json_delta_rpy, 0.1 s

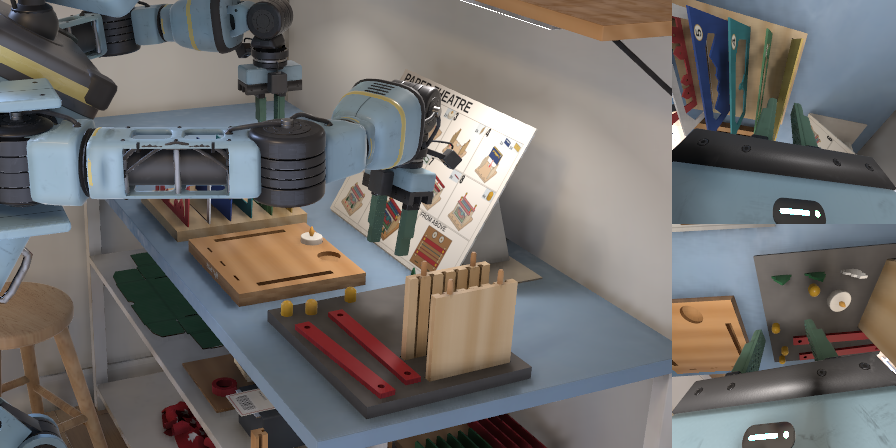R 608 -211 895, -15 -5 -99, 25 -97 1, 56. L 590 291 932, 1 0 -100, 100 7 1, 22. Base. Camera -74 -1633 1535, 36 86 -36, 93 -37 3

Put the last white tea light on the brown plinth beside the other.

{"right": {"position": {"x": 2.3, "y": -22.9, "z": 0.2}, "rotation": {"roll": 0.0, "pitch": 0.7, "yaw": 2.2}}}
